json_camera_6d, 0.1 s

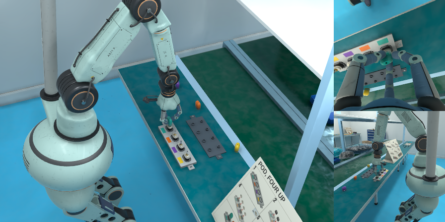R 5 32 1831, 0 69 72, 45 -65 62, 18, tips 0 -18 146, 13 8 146, -15 9 146. Base. Camera 1348, 1 -73 -69
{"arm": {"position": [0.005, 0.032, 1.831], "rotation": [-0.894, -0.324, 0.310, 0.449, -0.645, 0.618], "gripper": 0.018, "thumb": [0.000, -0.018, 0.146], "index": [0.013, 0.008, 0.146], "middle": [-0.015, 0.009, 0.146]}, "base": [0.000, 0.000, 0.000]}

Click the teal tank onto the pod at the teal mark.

{"arm": {"position": [0.005, 0.038, 1.837], "rotation": [-0.894, -0.324, 0.311, 0.449, -0.646, 0.618], "gripper": 0.003, "thumb": [-0.001, -0.013, 0.144], "index": [0.011, 0.008, 0.145], "middle": [-0.009, 0.003, 0.142]}, "base": [0.000, 0.000, 0.000]}
